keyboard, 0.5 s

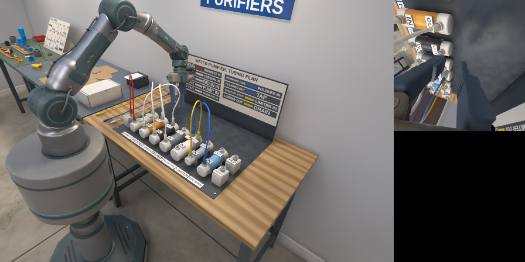R -62 586 1094, 6 91 -40, 78 21 59, 30. Base. Camera 727, 2 57 82, 100 -4 0

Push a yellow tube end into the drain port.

> a110 f3 w68 i2 q23 j22
